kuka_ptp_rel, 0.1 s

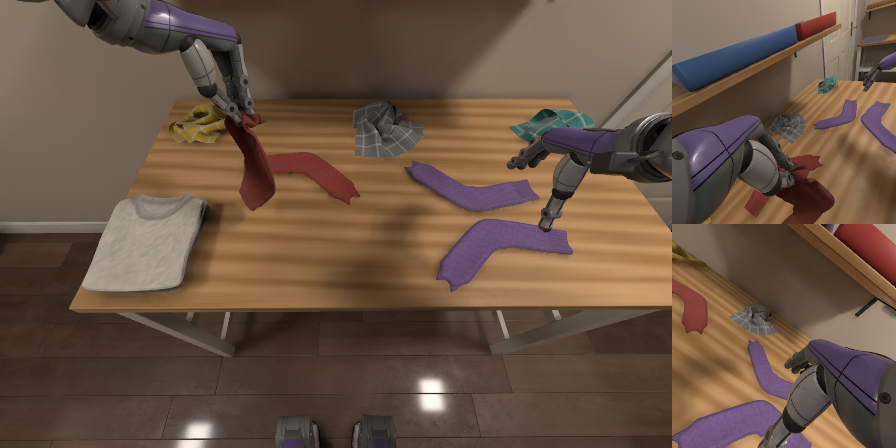R joints 122 88 -102 136 56 -63 57, 421 -295 983, 0 0 -100, 100 -1 0, 96, tips 15 -12 123, 21 106 124, 4 106 125, -13 107 122. L joints 118 61 -84 113 96 -57 26, 490 127 1071, -15 -25 -96, -85 53 0, 0, tips 14 -36 125, 22 -49 125, 3 -46 124, -12 -47 122. Torso joints 436. Base. Head 0 57. Camera 154 0 1306, 54 0 -84, 0 -100 0

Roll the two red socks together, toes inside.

L: PTP_REL {A1 0.26, A2 0.53, A3 0.20, A4 -0.49, A5 -0.56, A6 -0.17, A7 1.75}
L: GRIP(0.1)
